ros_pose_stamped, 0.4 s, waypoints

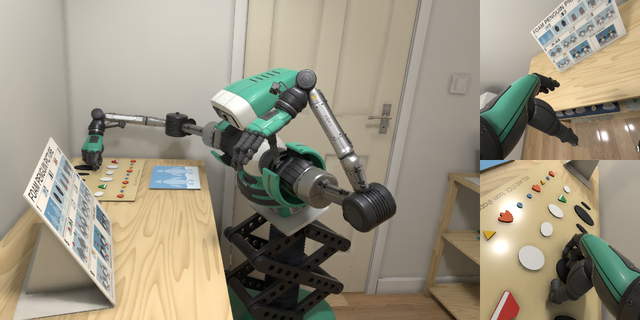R 586 -510 6, -1 0 -100, 38 92 0, 33, tips 15 14 109, 15 80 110, 7 43 74, -10 40 66, -21 39 59. L 338 330 273, 1 0 -100, -100 1 -1, 96, tips 15 12 123, 21 -106 124, 4 -106 125, -13 -107 122, -28 -104 102. Base. Camera 824 1127 561, -46 -84 -29, -88 46 7
right_pose: {position: {x: 0.5864, y: -0.5099, z: 0.0055}, orientation: {x: -0.196, y: -0.981, z: -0.001, w: 0.005}}
right_gripper: {position: 0.0329}
right_thumb: {thumb_x: 0.0153, thumb_y: 0.0136, thumb_z: 0.1094}
right_index: {index_x: 0.0152, index_y: 0.0800, index_z: 0.1102}
right_middle: {middle_x: 0.0066, middle_y: 0.0431, middle_z: 0.0740}
right_ring: {ring_x: -0.0101, ring_y: 0.0400, ring_z: 0.0657}
right_little: {little_x: -0.0215, little_y: 0.0394, little_z: 0.0592}
left_pose: {position: {x: 0.3380, y: 0.3305, z: 0.2727}, orientation: {x: -0.705, y: 0.709, z: -0.004, w: 0.003}}
left_gripper: {position: 0.0960}
left_thumb: {thumb_x: 0.0151, thumb_y: 0.0120, thumb_z: 0.1231}
left_index: {index_x: 0.0211, index_y: -0.1057, index_z: 0.1242}
left_middle: {middle_x: 0.0040, middle_y: -0.1062, middle_z: 0.1253}
left_ring: {ring_x: -0.0125, ring_y: -0.1069, ring_z: 0.1215}
left_little: {little_x: -0.0281, little_y: -0.1044, little_z: 0.1022}
base: {forward: 0.0000, left: 0.0000, turn_left: 0.000}

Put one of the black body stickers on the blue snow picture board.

right_pose: {position: {x: 0.5971, y: -0.5127, z: 0.0069}, orientation: {x: -0.197, y: -0.980, z: 0.001, w: 0.002}}
right_gripper: {position: 0.0341}
right_thumb: {thumb_x: 0.0152, thumb_y: 0.0127, thumb_z: 0.1100}
right_index: {index_x: 0.0146, index_y: 0.0804, index_z: 0.1108}
right_middle: {middle_x: 0.0066, middle_y: 0.0440, middle_z: 0.0747}
right_ring: {ring_x: -0.0107, ring_y: 0.0402, ring_z: 0.0663}
right_little: {little_x: -0.0215, little_y: 0.0393, little_z: 0.0593}
left_pose: {position: {x: 0.3385, y: 0.3300, z: 0.2729}, orientation: {x: -0.707, y: 0.707, z: 0.000, w: 0.000}}
base: {forward: 0.0002, left: 0.0000, turn_left: 0.001}
